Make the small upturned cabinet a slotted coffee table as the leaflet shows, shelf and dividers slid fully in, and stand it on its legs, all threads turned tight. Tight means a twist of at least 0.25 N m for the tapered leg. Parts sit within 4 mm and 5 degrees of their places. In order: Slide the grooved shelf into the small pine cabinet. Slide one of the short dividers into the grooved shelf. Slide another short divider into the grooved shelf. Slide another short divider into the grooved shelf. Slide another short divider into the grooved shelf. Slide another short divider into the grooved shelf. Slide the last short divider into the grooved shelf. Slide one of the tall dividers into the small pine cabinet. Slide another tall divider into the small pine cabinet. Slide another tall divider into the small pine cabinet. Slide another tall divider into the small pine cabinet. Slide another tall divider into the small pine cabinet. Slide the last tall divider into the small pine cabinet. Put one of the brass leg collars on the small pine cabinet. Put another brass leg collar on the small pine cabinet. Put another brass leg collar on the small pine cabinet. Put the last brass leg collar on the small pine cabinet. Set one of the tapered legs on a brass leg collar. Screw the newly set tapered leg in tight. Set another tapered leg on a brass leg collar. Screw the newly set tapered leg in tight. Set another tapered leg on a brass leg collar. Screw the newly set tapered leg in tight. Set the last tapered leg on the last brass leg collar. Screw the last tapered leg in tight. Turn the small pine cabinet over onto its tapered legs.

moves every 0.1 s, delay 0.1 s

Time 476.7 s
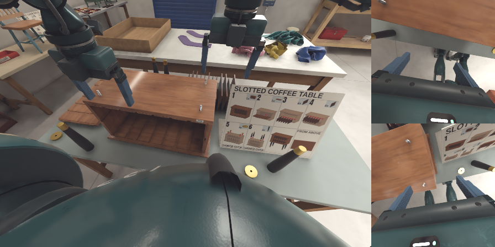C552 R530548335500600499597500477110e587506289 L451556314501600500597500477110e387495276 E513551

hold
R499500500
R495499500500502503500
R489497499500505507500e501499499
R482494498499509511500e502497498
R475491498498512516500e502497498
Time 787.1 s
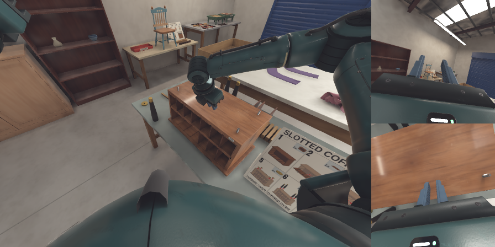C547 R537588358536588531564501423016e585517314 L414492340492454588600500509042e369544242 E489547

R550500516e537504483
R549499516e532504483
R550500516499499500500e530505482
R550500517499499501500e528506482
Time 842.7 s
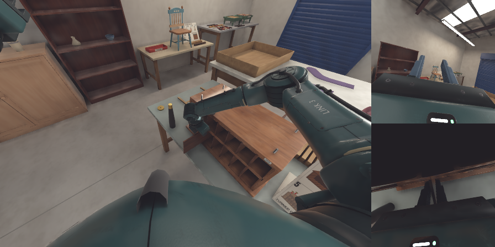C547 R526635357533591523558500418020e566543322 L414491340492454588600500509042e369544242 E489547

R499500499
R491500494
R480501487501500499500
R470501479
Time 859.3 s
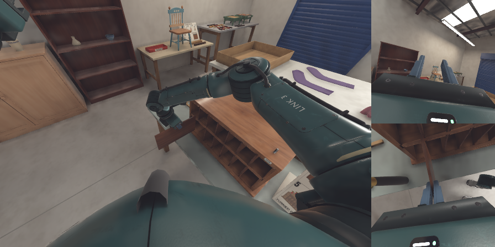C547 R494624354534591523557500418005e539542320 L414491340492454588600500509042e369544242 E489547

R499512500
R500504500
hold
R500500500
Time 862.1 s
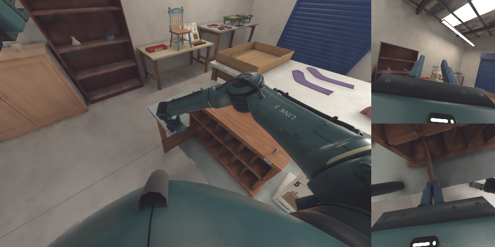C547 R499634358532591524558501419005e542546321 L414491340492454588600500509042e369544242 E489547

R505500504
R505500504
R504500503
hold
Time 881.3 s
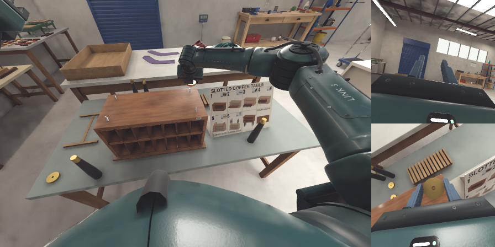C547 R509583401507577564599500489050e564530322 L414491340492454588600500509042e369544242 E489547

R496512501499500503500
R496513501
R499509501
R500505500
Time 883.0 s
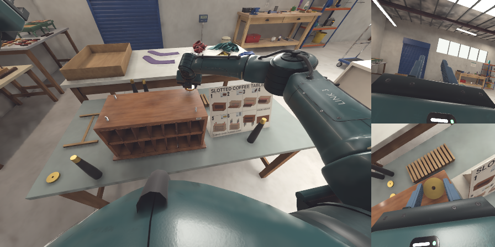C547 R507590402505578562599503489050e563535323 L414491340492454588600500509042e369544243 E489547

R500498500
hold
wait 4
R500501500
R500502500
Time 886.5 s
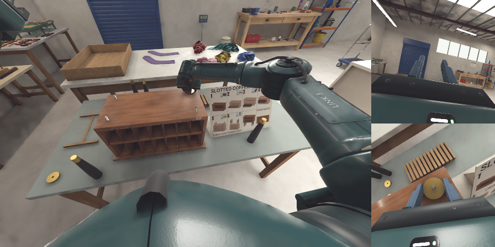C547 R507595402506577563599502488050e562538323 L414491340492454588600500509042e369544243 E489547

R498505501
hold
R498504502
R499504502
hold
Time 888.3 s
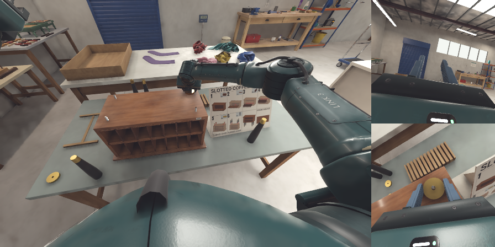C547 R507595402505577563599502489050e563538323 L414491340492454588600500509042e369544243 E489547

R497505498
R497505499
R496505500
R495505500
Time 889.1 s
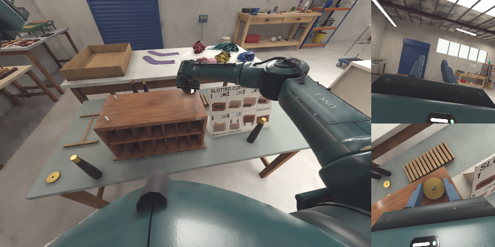C547 R507596402507578563599501487050e561538323 L414491340492454588600500509042e369544243 E489547

R496504502
R498504501500500502500
R499505500500501502500
R501504499500502502500
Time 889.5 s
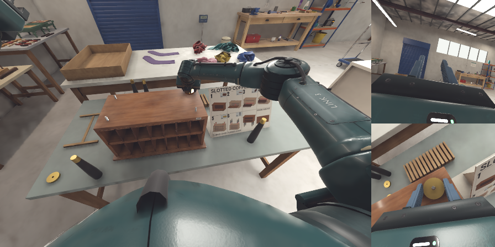C547 R507595402507577563599502487050e562538323 L414491340492454588600500509042e369544243 E489547

R501504498
R502505497
hold
R502505499
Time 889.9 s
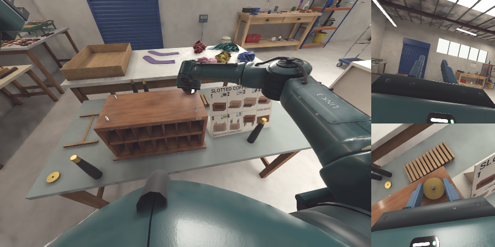C547 R508595401506577563599503486050e563538323 L414491340492454588600500509042e369544243 E489547

R501505499499500500500
R502505499
R503505500
R504505499
hold
R505505500
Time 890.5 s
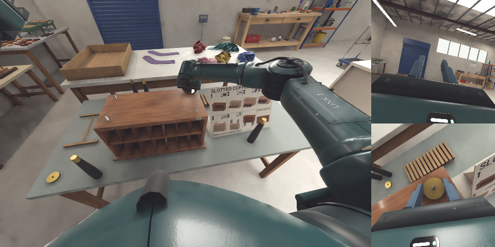C547 R508595401506577563599503487050e563538323 L414491340492454588600500509042e369544243 E489547

R506505499
R507505499
R508506498
hold
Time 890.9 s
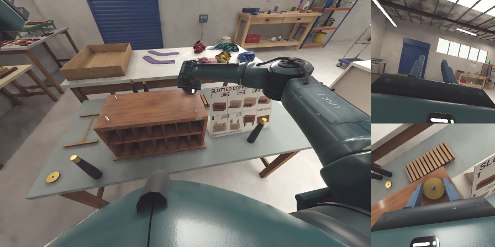C547 R508595401506577564599503487050e564538322 L414491340492454588600500509042e369544242 E489547

R508506497
R507506498
R505506500
R504507500
R504507501499501499500
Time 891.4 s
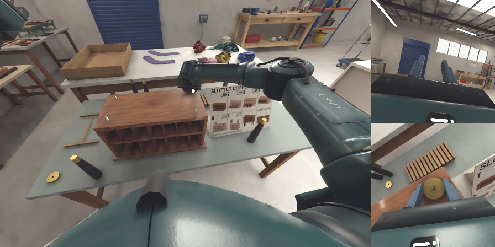C547 R508595402506577564599503487050e563538323 L414491340492454588600500509042e369544243 E489547

R503505501499500499500
R502504501
R501503501
hold
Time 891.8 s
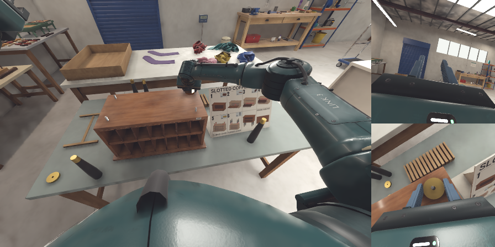C547 R508595402506577563599502487050e562538323 L414491340492454588600500509042e369544243 E489547

R500503500
R498503496
R497504496
R496504497
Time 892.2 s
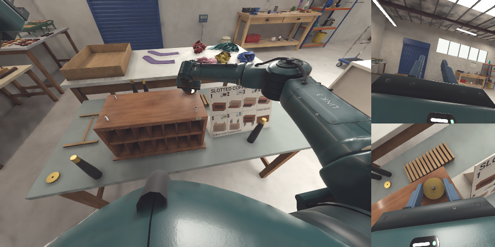C547 R507595401507577564599502487050e562538322 L414491340492454588600500509042e369544242 E489547

R495504496
R495505495
R493505495
R492505495
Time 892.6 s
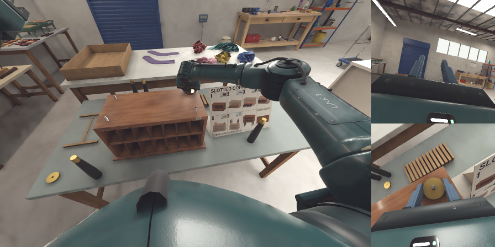C547 R507595401508577564599501486050e562538322 L414491340492454588600500509042e369544242 E489547

R492504496
R494505498499499501500
R496505499500499500500
R497505499
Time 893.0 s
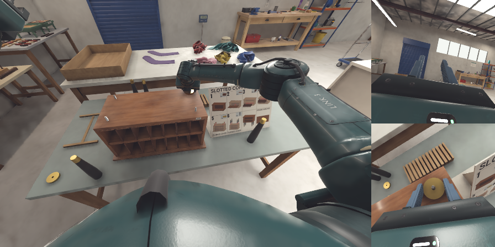C547 R507595402508576564599501486050e561539323 L414491340492454588600500509042e369544243 E489547

R498503500
R499502500499500500500
R500501500
R501502500
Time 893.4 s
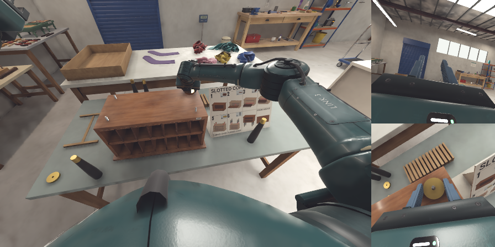C547 R507595402508577564599501486050e562539323 L414491340492454588600500509042e369544242 E489547

hold
R505503499
R506503498
R504504499
hold
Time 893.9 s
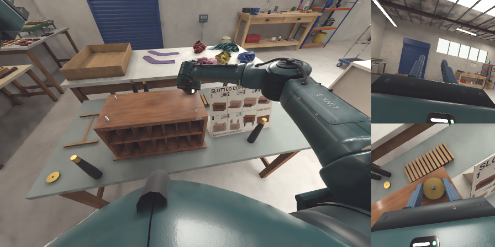C547 R508595401507577564599501487050e563539322 L414491340492454588600500509042e369544242 E489547

R504504498
hold
R503504498
hold
R503505498
R502505499
hold
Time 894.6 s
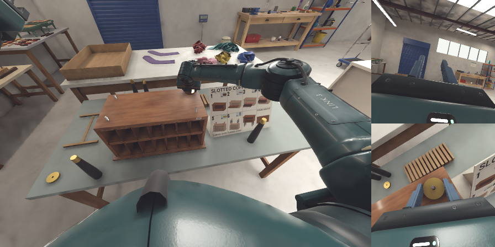C547 R508595401508576564599501487050e562539323 L414491340492454588600500509042e369544242 E489547

R501504500
R500504500
R500504501
R499504503
R499504504
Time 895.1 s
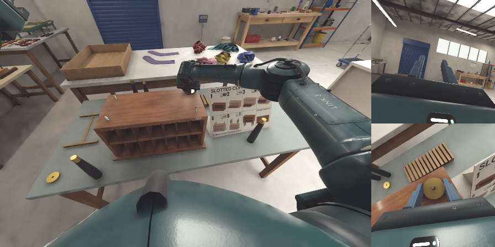C547 R507595402508577564599501486050e561539323 L414491340492454588600500509042e369544243 E489547

R499504503
R499504504
R500504505
R500504506
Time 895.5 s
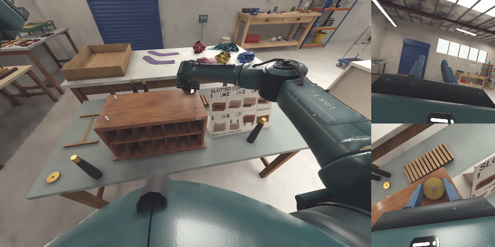C547 R507596402508577563599501486050e561539323 L414491340492454588600500509042e369544243 E489547

hold
R501504504
R502503502501501500500
R502503500
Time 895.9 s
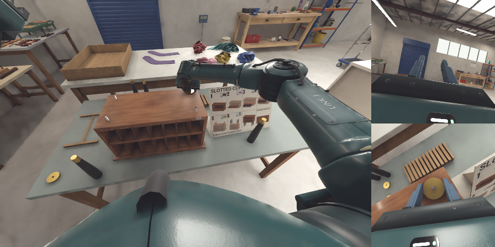C547 R508595402508577563599501486050e561539323 L414491340492454588600500509042e369544243 E489547

R502504498
R502504497
hold
hold
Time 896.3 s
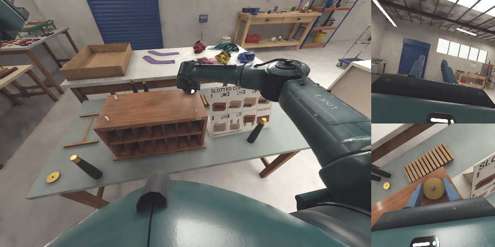C547 R508595401508576564599501486050e562539323 L414491340492454588600500509042e369544243 E489547

hold
R502504500
hold
R503504499
R504504500
R505504501
hold
R506504500
R508504501
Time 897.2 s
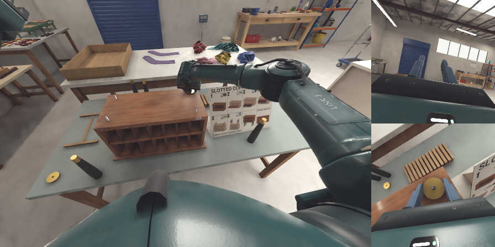C547 R508595402508576564599501486050e563539323 L414491340492454588600500509042e369544243 E489547

R509504501
R510504500
R511504500
R510505500
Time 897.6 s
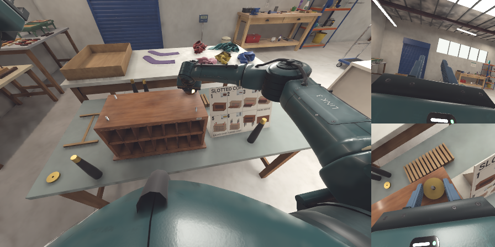C547 R508595401507576564599502487050e564539322 L414491340492454588600500509042e370544242 E489547

R508505501
R506505502499501499500
R504505502
R502505502499500499500
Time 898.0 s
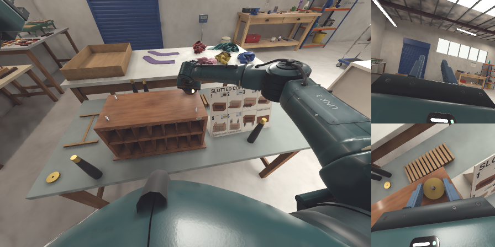C547 R508595402507576564599501487050e563539323 L414491340492454588600500509042e369544243 E489547

R501505502
R500505502
R500505501
hold
R500504500499499500500
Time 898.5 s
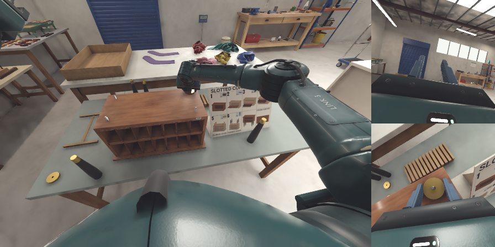C547 R508595402508576564599501487050e562540323 L414491340492454588600500509042e369544243 E489547

hold
R501504499
hold
R501504498
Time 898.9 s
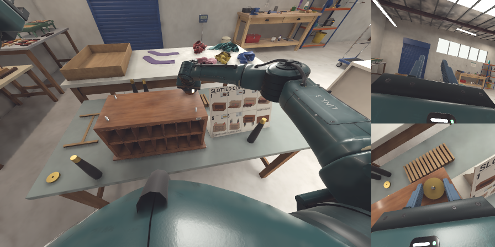C547 R508595402507576564599501488050e563539323 L414491340492454588600500509042e369544243 E489547

R501504497
R502504496
R503504496
hold
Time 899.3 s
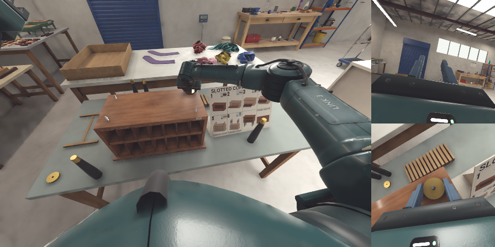C547 R508595401507576564599501488050e564539322 L414491340492454588600500509042e369544242 E489547

R503504495
R502504495
R501505496
R501505498499500499500
R500505500499499499500
R500504501
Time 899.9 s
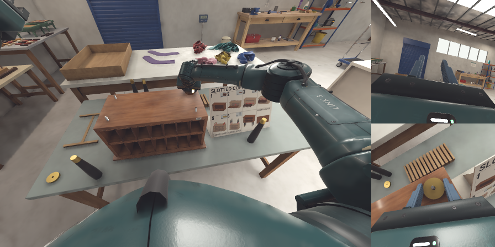C547 R508595402507576564599501489050e563540323 L414491340492454588600500509042e369544243 E489547

R499504502499499500500
R500504503
R500504502
hold
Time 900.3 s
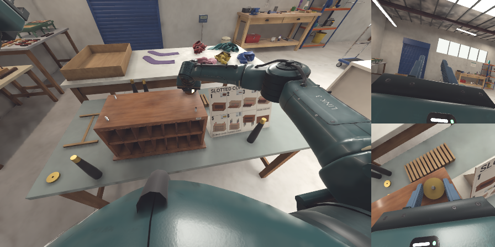C547 R507595402506576564599501490050e563540323 L414491340492454588600500509042e369544243 E489547

R501504500
R500504500
hold
R499504499
R499504498
R498504498
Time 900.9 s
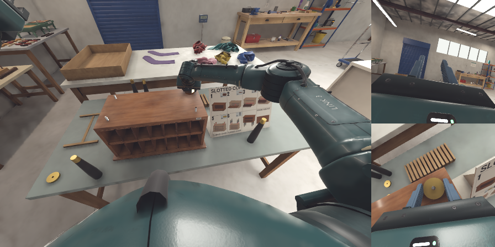C547 R507595402506576564599501490050e563540323 L414491340492454588600500509042e369544243 E489547

R497504497
R497504496
R496504497
R495504496
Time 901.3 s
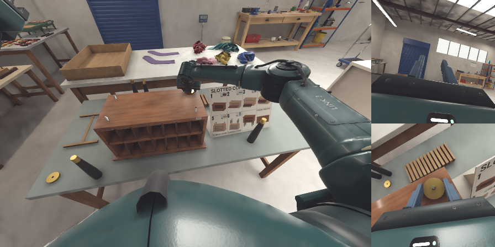C547 R507595402506576565599501489050e563540322 L414491340492454588600500509042e369544243 E489547

R494504495
R492504495
R491504495
hold
hold
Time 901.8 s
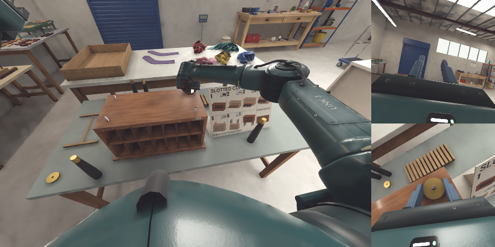C547 R507595402507576565599501489050e562540322 L414491340492454588600500509042e369544242 E489547

R499500500500500500500
hold
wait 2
R500500500
hold
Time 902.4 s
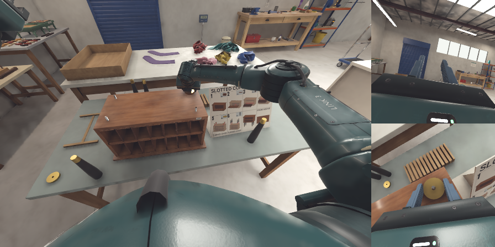C547 R507595402507576565599501489050e563540322 L414491340492454588600500509042e369544242 E489547

hold
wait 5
R500500500500500500518
hold
hold
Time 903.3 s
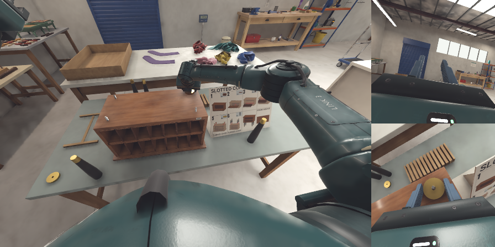C547 R507595402507576565599501489061e563540322 L414491340492454588600500509042e369544242 E489547

hold
R500499500
R497492497499499500500
R492482493
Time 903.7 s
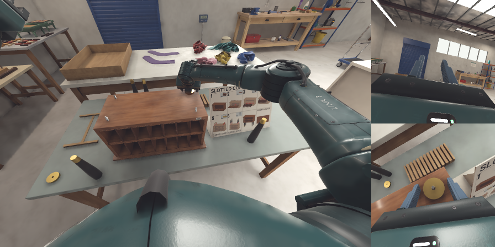C547 R507594401506576564599501489068e563539322 L414491340492454588600500509042e369544242 E489547

R493469492
R496459494
R500461498
R500472499e500483499
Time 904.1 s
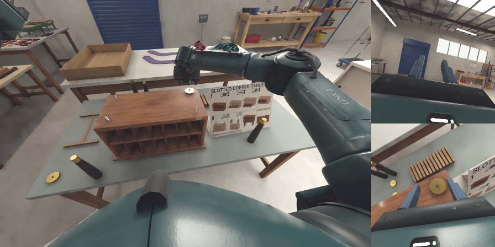C547 R505579399506577564599501490068e564533322 L414491340492454588600500509042e369544243 E489547

R500485500
hold
R500500500
hold
hold
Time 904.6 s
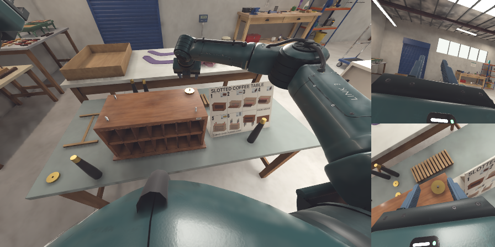C547 R505575399506577564599501490068e564530322 L414491340492454588600500509042e369544242 E489547

B500501500
B500503499
B499506498
B499509497
B499511496
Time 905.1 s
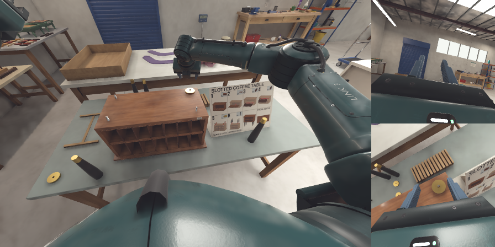C547 R505575399506577564599501490068e564530322 L414491340492454588600500509042e369544242 E489547

B499514495
B499516494
B498519493
B498521493
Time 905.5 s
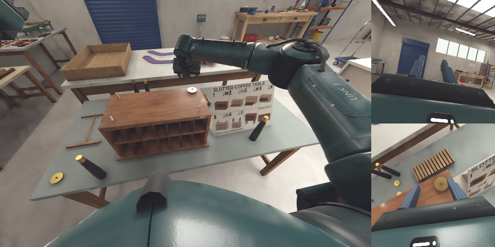C547 R505575399506577564599501490068e564530322 L414491340492454588600500509042e369544242 E489547

B498523492
B498525491
B498527490
B498529489
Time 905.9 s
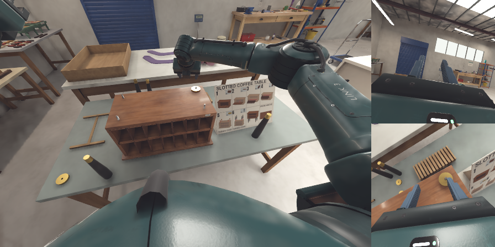C547 R505575399506577564599501490068e564530322 L414491340492454588600500509042e369544242 E489547

B498531489
B497533488
B497534488
B497535487
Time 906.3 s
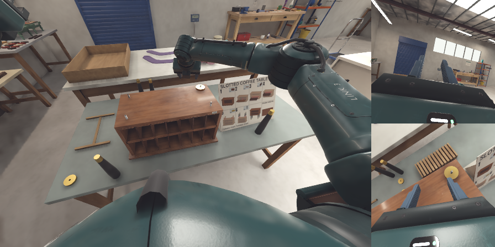C547 R505575399506577564599501490068e564530322 L414491340492454588600500509042e369544243 E489547

B497537487
B497538487
B497538486
B497538486
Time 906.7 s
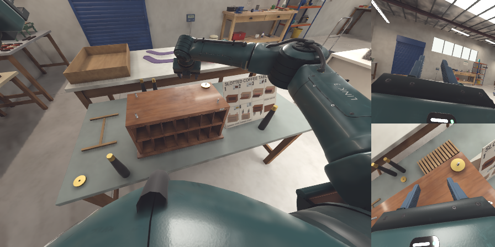C547 R505575399506577564599501490068e564530322 L414491340492454588600500509042e369544243 E489547

B497540486
B497540486
B497540485
B497540485
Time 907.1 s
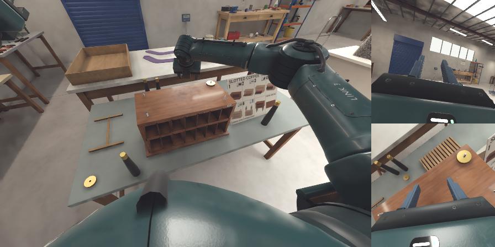C547 R505575399506577564599501490068e564530322 L414491340492454588600500509042e369544243 E489547

B497540486
B497540486
B497539486
B497537486
